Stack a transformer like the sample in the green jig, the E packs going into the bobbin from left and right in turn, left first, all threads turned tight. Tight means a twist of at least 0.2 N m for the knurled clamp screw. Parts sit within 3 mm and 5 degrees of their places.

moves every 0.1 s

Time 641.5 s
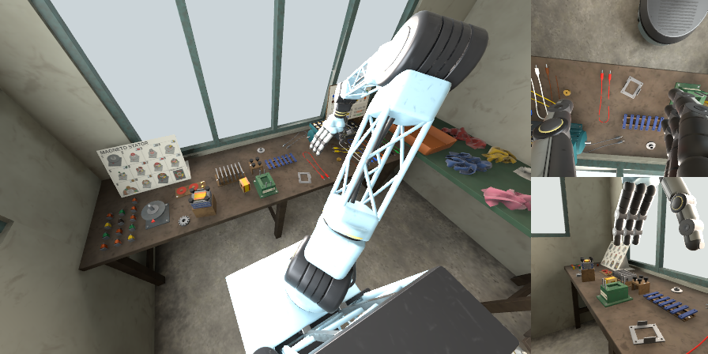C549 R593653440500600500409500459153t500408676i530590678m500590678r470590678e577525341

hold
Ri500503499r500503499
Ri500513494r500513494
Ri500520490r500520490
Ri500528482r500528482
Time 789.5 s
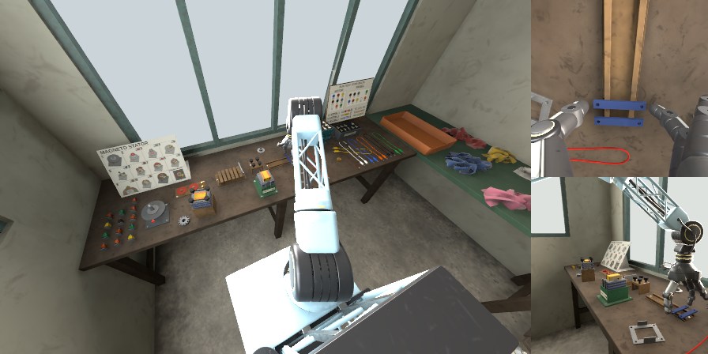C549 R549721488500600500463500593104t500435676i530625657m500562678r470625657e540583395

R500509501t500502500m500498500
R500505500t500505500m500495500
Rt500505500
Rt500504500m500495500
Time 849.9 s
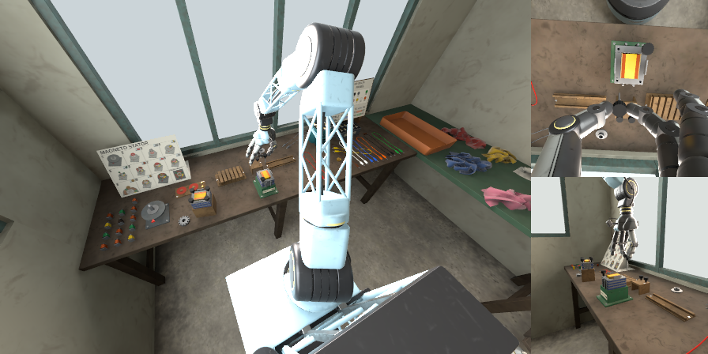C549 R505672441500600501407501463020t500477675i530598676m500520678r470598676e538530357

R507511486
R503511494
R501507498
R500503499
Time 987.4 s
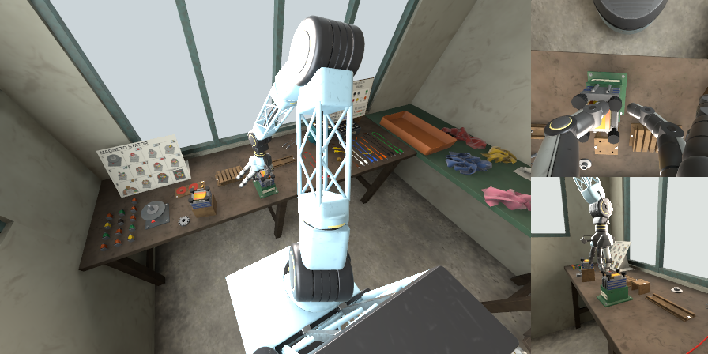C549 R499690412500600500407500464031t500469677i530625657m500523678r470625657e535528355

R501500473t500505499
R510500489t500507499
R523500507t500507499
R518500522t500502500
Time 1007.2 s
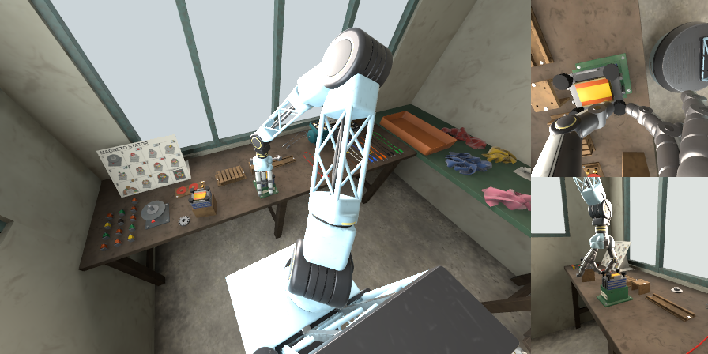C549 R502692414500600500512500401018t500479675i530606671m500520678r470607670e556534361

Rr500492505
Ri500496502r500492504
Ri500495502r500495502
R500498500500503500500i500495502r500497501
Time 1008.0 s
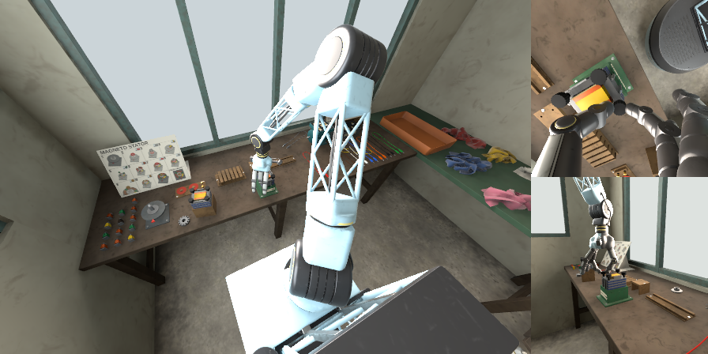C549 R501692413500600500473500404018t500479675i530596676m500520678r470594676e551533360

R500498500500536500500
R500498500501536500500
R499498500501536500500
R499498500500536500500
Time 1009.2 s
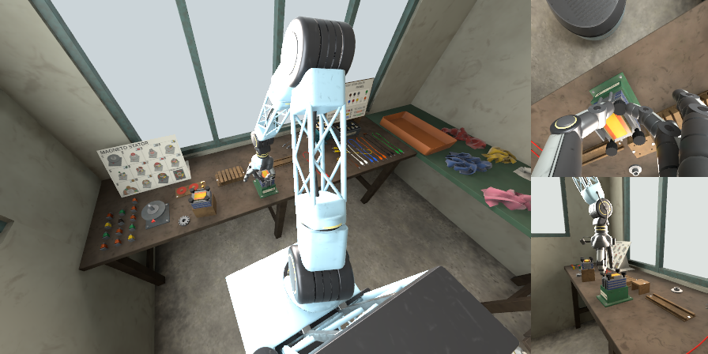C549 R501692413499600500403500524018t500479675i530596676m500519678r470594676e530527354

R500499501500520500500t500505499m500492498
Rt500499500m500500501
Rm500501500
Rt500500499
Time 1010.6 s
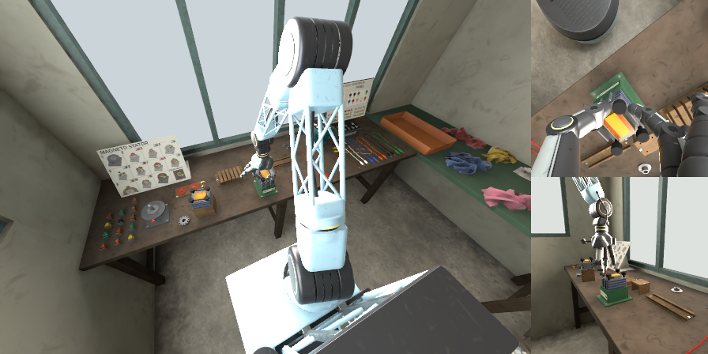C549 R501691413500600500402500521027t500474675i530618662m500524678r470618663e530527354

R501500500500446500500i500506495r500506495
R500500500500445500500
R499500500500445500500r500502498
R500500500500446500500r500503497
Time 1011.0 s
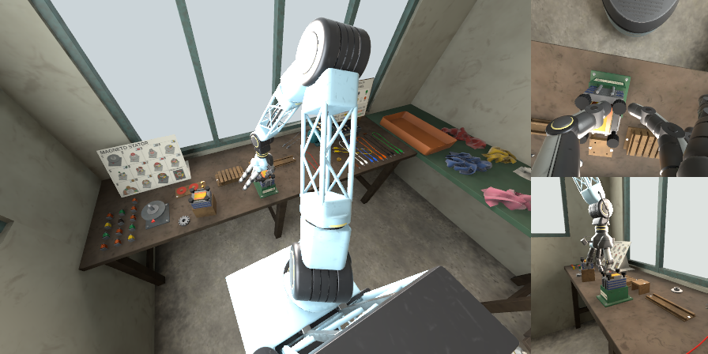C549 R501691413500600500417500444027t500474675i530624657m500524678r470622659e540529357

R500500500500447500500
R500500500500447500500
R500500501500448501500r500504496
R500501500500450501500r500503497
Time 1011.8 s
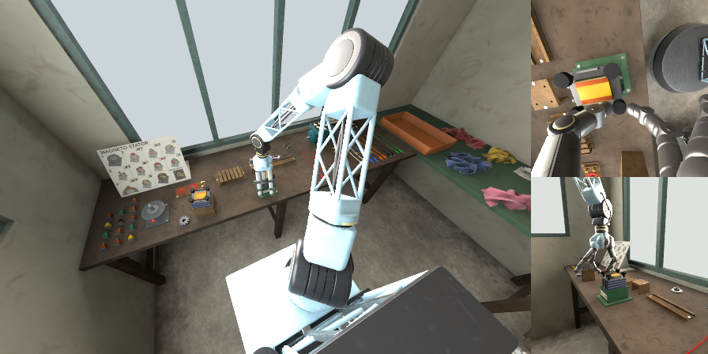C549 R502691413500600500514500401023t500476676i530624657m500522678r470621660e557534361

R500500500t500504499i500499501m500493498r500503498
Rt500513495i500494505m500480492r500499500
Rt500522491i500493506m500469485r500496504
Rt500523490i500492506m500467483r500492506
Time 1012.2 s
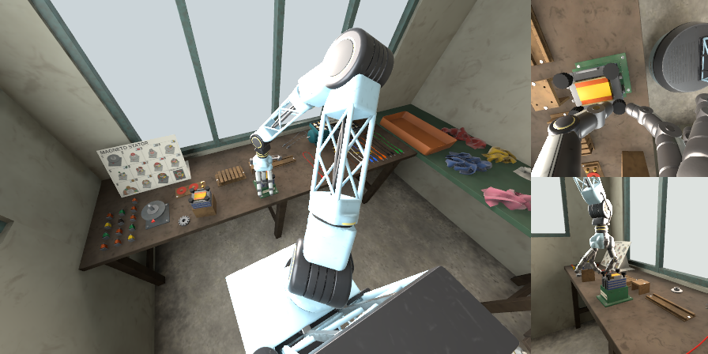C549 R501691413500600500513500401019t500477675i530620660m500520677r470620661e556535361

Ri500492506m500467484r500492506
R500499500500504500500i500492506r500492506
R500499500500508500500i500492505r500492505
R500499500500510500500i500492505r500492505
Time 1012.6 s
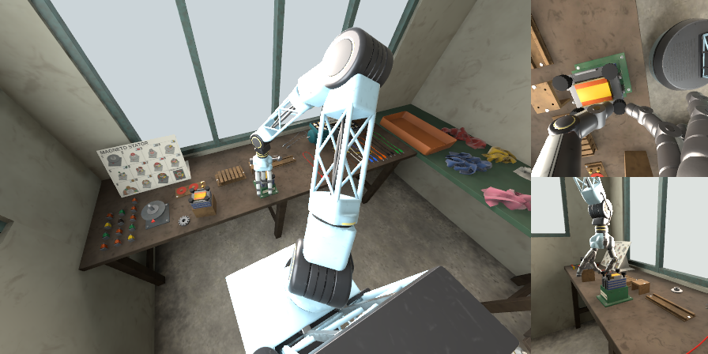C549 R501692413500600500509500400019t500478675i530612666m500520677r470612667e556534361

R500499500500511500500i500492505r500492505
R500500500500512500500i500492505r500492505
R501500500500512500500i500492505r500492505
R501499500500508500500i500491504r500494503
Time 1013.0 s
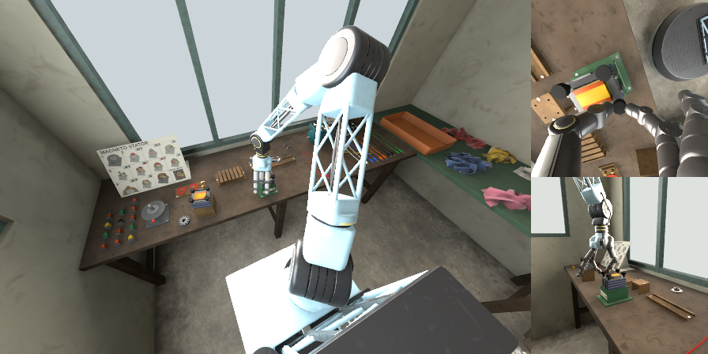C549 R501692414500600500491500400018t500478675i530602673m500519677r470601674e553533360

R500499500500504500500
R500500500
Rt500521491i500498501r500497501
hold
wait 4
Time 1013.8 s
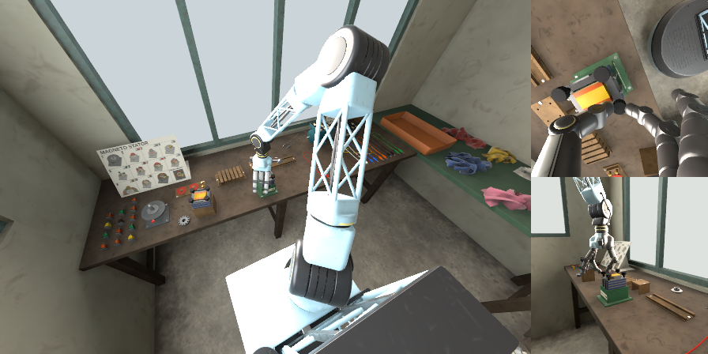C549 R501692413500600500488500401018t500479675i530594676m500519677r470595676e553533360

R501500500500505500500
R501500500500510500500
R500500500500512500500
R500500500500512500500
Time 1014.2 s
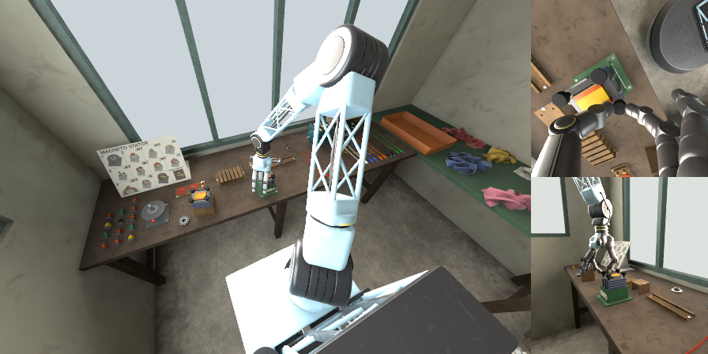C549 R502692414500600500478500402018t500479675i530594676m500519677r470595676e551532360

R500500500500512500500
R500501500500511500500
R500501500500507500500
hold
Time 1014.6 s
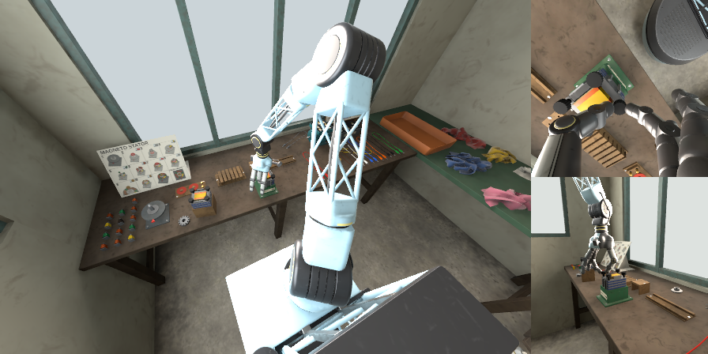C549 R502691414500600501466501406018t500479674i530594676m500520677r470595676e549531359

R500501500499502500500
hold
hold
R500500500500500500500
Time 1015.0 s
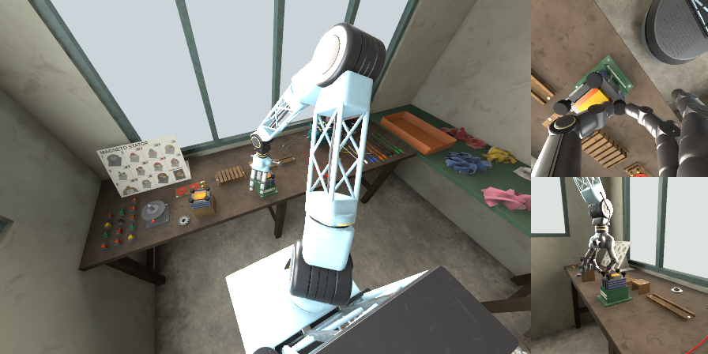C549 R502691414500600500465500406018t500479674i530594676m500520677r470595676e549532359

hold
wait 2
Rt500518493m500471487
R499501500500502500500t500507498m500487496
Rt500499500m500500501
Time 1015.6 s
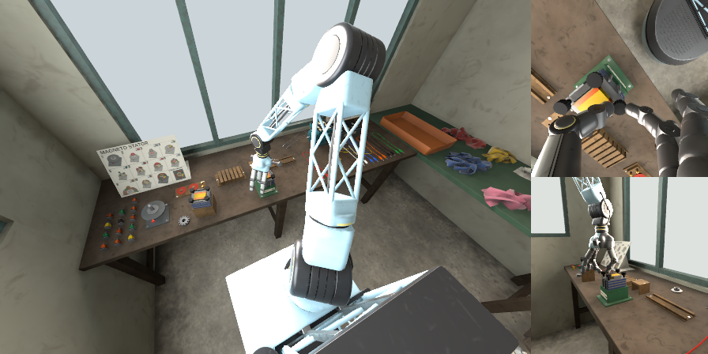C549 R502691414500600500466500406018t500479675i530594676m500520677r470595676e549532359

Rm500501500
Rt500499500
Rm500500499
Rt500498499m500501499
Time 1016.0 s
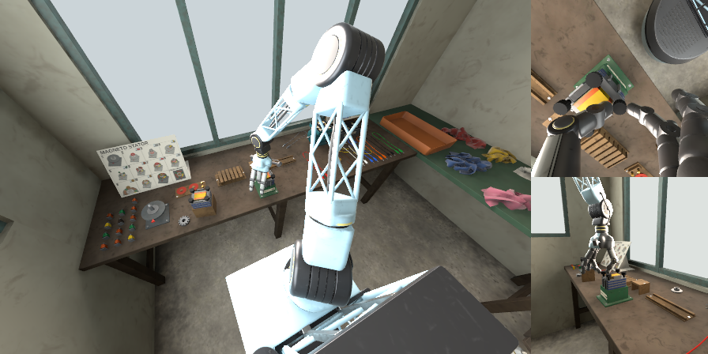C549 R501692414500600500465500406023t500476675i530594676m500522678r470595676e549532359

R500499500t500498500
R500494500
R502489500500501500500t500499500
R508485503500506500500t500501500i500502499m500501500r500502499
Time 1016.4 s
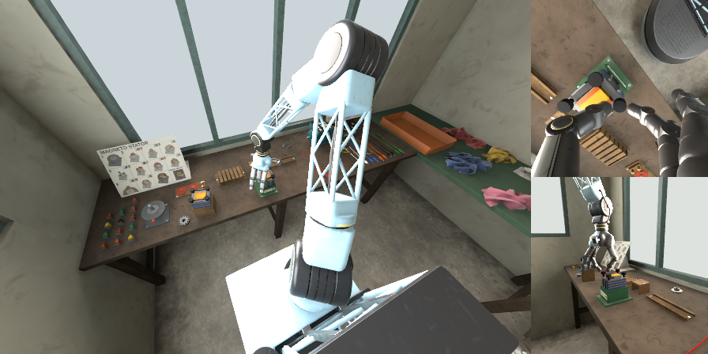C549 R502689414500600500463500407025t500475675i530594676m500523677r470595676e550530358

R515484506500512500500t500499501i500515492m500502501r500515492
R526489511500520500500t500498501i500517491r500517491
R534498513500525500500i500517490r500516490
R529508511500522500500i500515490m500501500r500516489
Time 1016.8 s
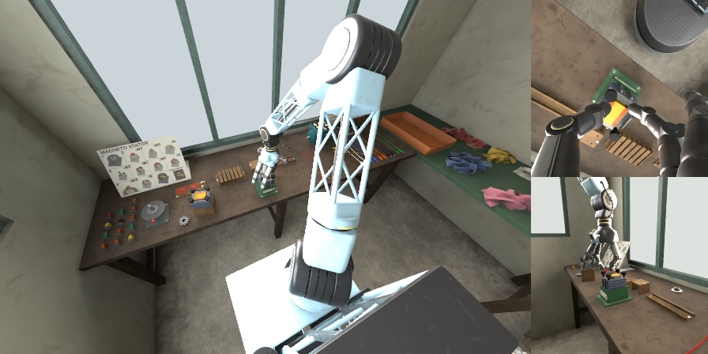C549 R512685417500600500441500419028t500474675i530610668m500525678r470611668e552528354

R519514507500514500500i500513490m500501500r500513490
R508516503500507500500t500499500i500511492r500510492
R502513501t500501500m500499500r500504496
R500507500t500504500m500495500
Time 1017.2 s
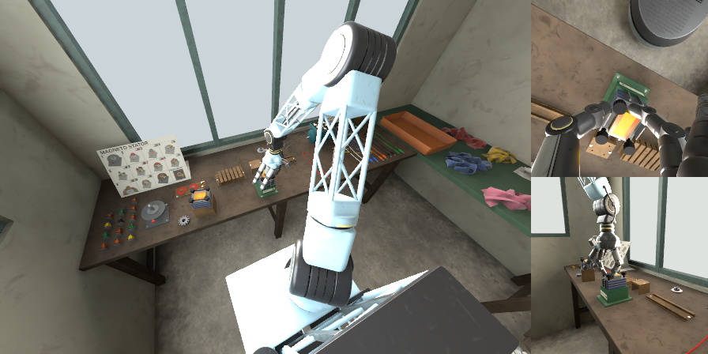C549 R517691419499600500430500428028t500473676i530624657m500525678r470622660e553531357

Ri500501499
Rt500504500m500495500
R500500500t500504500m500499500
Rt500503499m500494498r500504497
Rt500512496i500494505m500480492r500501499
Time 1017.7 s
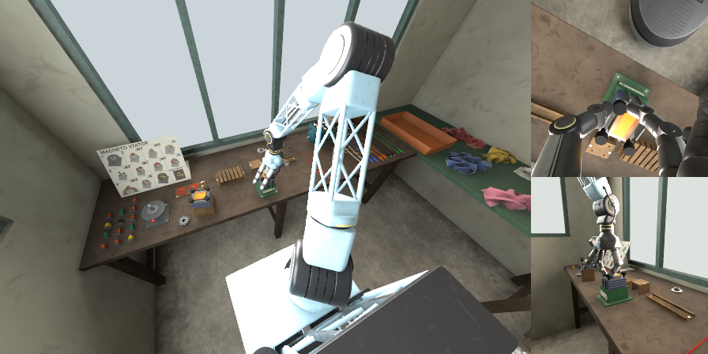C549 R517692419500600500431500428021t500477676i530624657m500521678r470622660e553531358

Rt500520492i500493506m500468485r500496503
Rt500522490i500493506m500466483r500492506
Rt500522490i500492506m500465483r500492506
R500500500500504500500t500522490i500492506r500492506
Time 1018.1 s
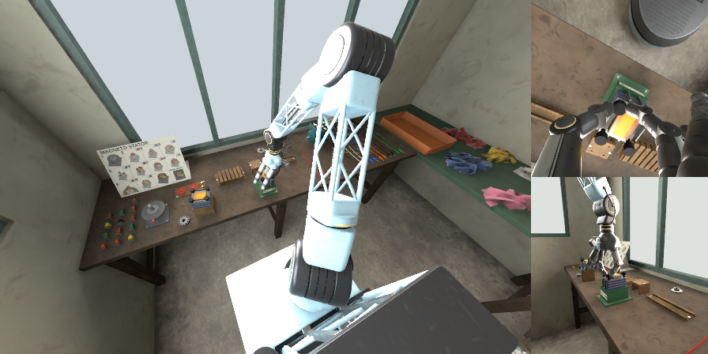C549 R516692419500600500431500428018t500479675i530617663m500520677r470616664e553531358

R500500500500509500500i500492506r500492505
R500500500500511500500i500492505r500492505
R500500500500511500500i500492505r500492505
R500500500500511500500i500492505r500492505
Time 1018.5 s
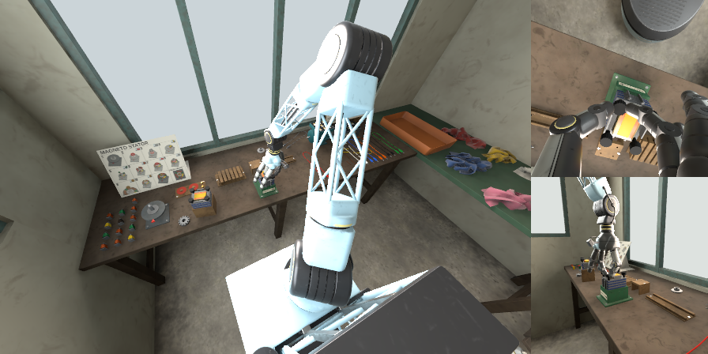C549 R516692419500600500420500440018t500479675i530606671m500520677r470605671e551531357

R500500500500511500500i500492504r500492505
R500500500500508500500
hold
Ri500495502
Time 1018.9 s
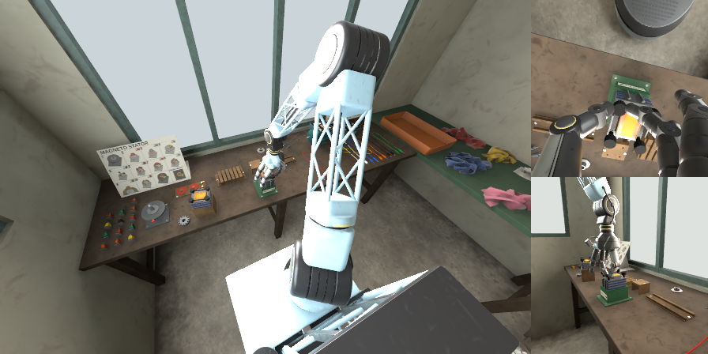C549 R517692419500600500416500446018t500479675i530599674m500520677r470599675e550530357

hold
R500500501500502500500
R500500501500505500500
R499500501500509500500
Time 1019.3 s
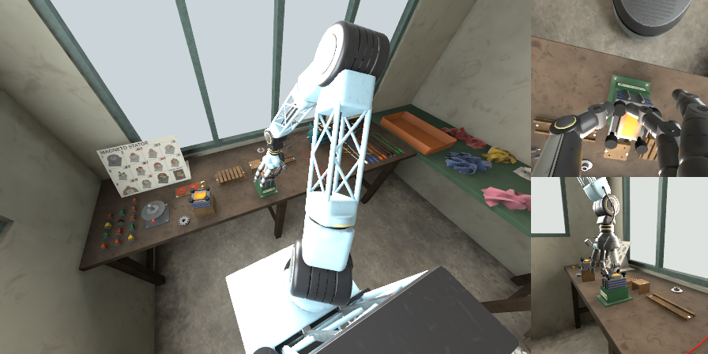C549 R517692419500600500414499450018t500479675i530595676m500520677r470599675e549530357

R499499502501511500500
R499499502501512500500
R499500502500512500500
R499500503500511500500
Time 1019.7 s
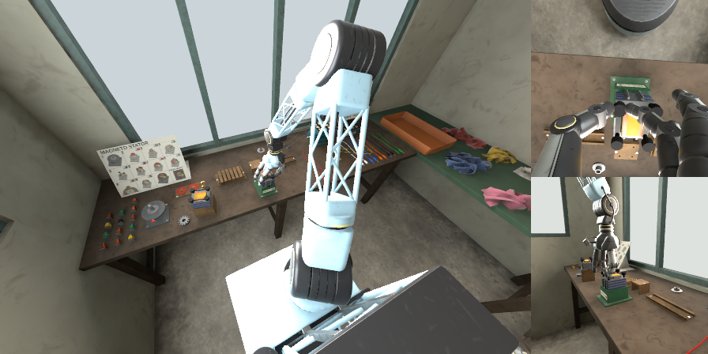C549 R517692419500600500407500464017t500479675i530595676m500519677r470599675e547529357

R499500503500508500500
hold
hold
R500500500500500500500
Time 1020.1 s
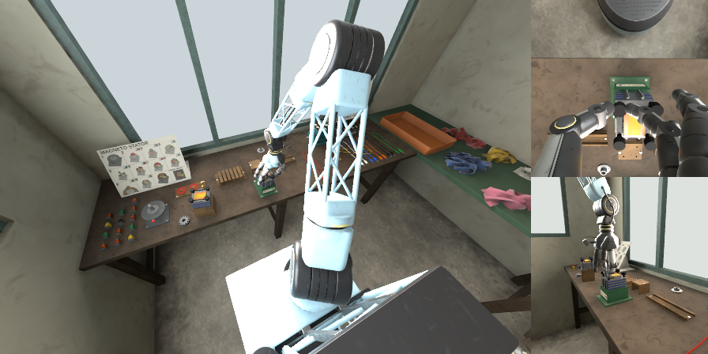C549 R517692419500600499405500468017t500479675i530595676m500519677r470599675e546529357

hold
hold
hold
R500500500500500500500
hold
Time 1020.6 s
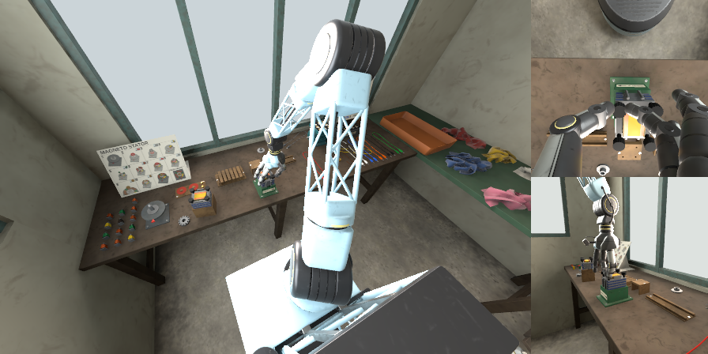C549 R517692418500600499406500467017t500479675i530595676m500519677r470599675e546529357

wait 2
Rt500520491m500468484
R499500502501502500500t500510497m500484494
R499499504t500499500m500499500
R499499504501502500500m500501500
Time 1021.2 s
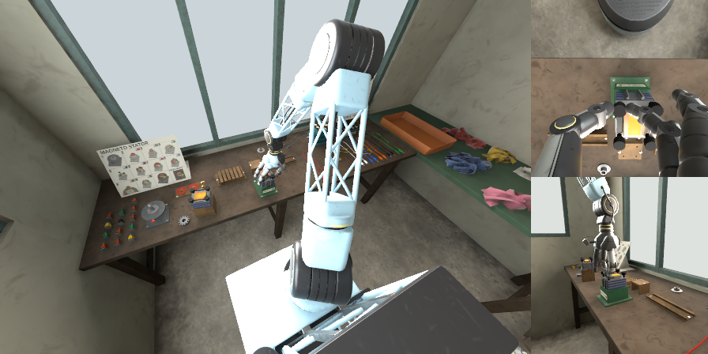C549 R517692419500600500405500468020t500478675i530595676m500521678r470599675e546529357

R499500504
Rt500499499m500499499
Rm500500499
Rt500497499m500501499
R500499500t500497500m500501499
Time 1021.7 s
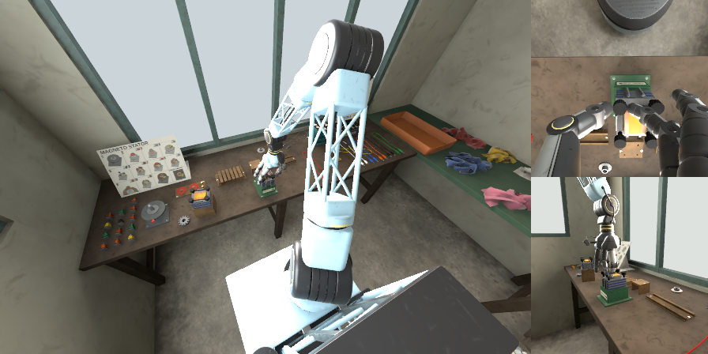C549 R517692419500600500405500469024t500476674i530595676m500523677r470599675e546529357

R500492500
R498486501500499500500t500500501
R488483507500492500500t500500501i500508496m500501501r500507496
R475486514500484500500t500499501i500517491m500502501r500515491
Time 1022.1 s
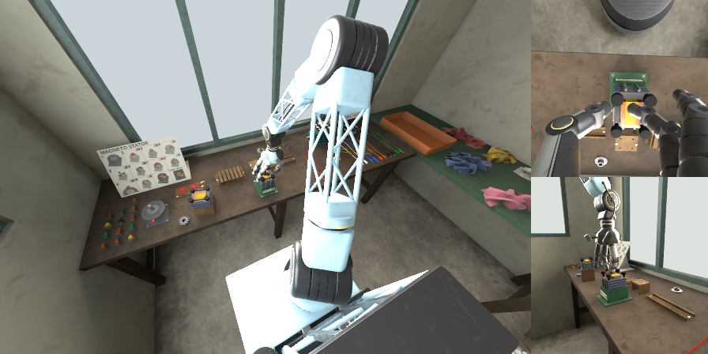C549 R513686421500600500408500462026t500474675i530598674m500524677r470601674e546527355

R462492522500477500500i500517491r500520487
R456499525500473500500t500498500i500516490r500518487
R460506523500475500500i500514489r500510492
R470512517500481500500t500499500i500511491r500506495
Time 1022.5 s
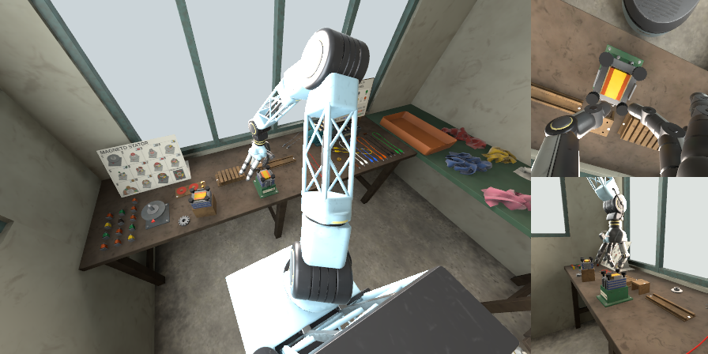C549 R497686431500600500427500432029t500473675i530618662m500525678r470619662e543534362

R484516509500490500500i500508493r500505496
R495516503t500501500m500499500r500505495
R500510500t500504500m500496500
Ri500501499r500503497
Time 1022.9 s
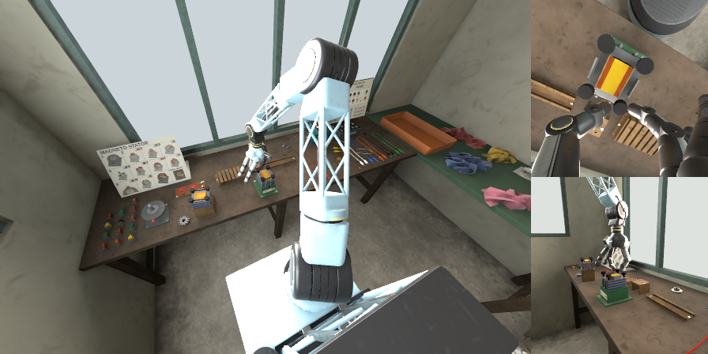C549 R494692432500600500431500428026t500474675i530624657m500523678r470620661e541539367

Rm500496500
Rt500504500m500501500
Rm500501500
Ri500500501m500493498
Rt500511496i500496504m500479493r500500499
R500500499t500519492i500493506m500467486r500496503
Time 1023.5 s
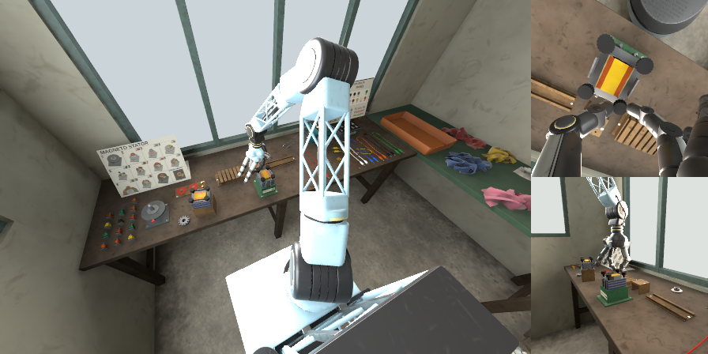C549 R494692432500600500431500428021t500477676i530625657m500522678r470621660e541539367

Rt500522490i500493506m500466483r500493505
R501500500500504500500t500523490i500492506m500466483r500494504
R501500500500509500500i500492506r500496503
R500499500500511500500i500492506
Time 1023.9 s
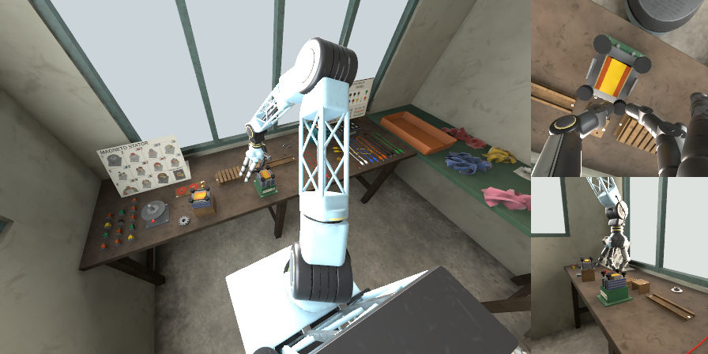C549 R494692432500600500426500432018t500479675i530615665m500520677r470607671e540538367

R500499500500511500500i500492505r500501499
R501500500501511500500i500492505
R501499500501511500500i500492505
R500499500500507500500i500492505
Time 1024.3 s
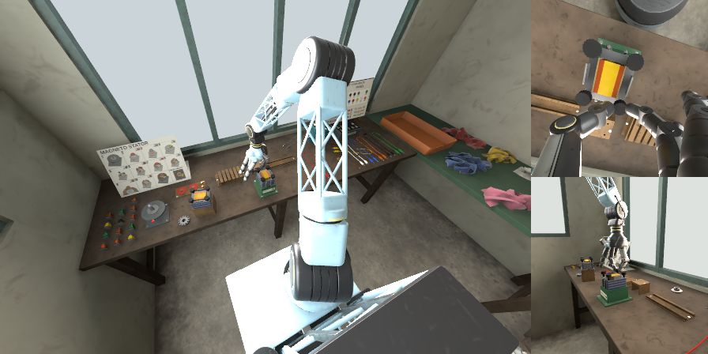C549 R494692432500600500417500444018t500479675i530605671m500520677r470604673e538538366

hold
hold
R500500500500506500500
R500500500500511500500
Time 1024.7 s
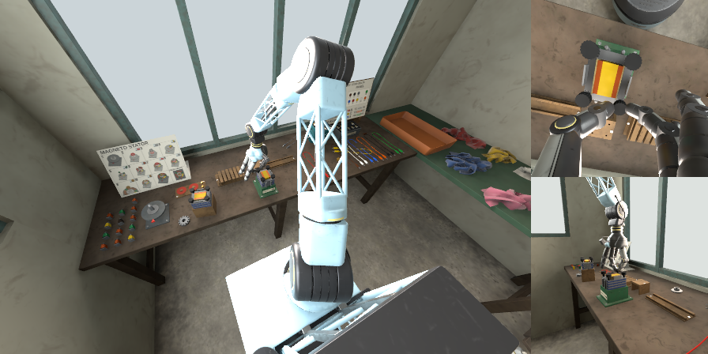C549 R494692432500600500415500448018t500479675i530600675m500520677r470603673e538538366

R500500500500513500500
R500500500500513500500
R500500500500512500500
R500500501501512500500
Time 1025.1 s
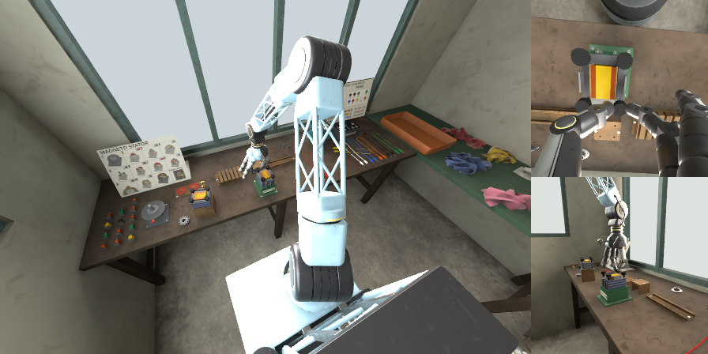C549 R494692432500600500407499462018t500479675i530600675m500520677r470603673e536537366

hold
hold
R500500502500501500500
hold
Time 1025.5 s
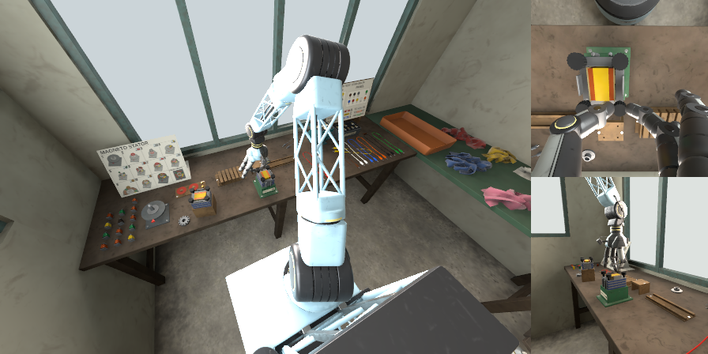C549 R494692432500600500405500468018t500479675i530600675m500520677r470603673e535537365

R499500503500502500500
R500500503500506500500
R500500502501510500500
R500499502501511500500
